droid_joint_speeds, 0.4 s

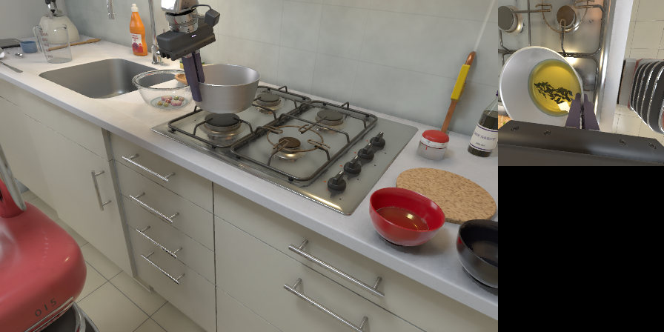R joints -83 15 96 1 57 87, 89 584 114, 1 20 -98, -7 -98 -20, 4. Camera 674 4 408, -50 69 -52, 80 60 3

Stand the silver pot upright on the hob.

[0.00, 0.04, 0.08, 0.00, -0.12, 0.00, 1.00]
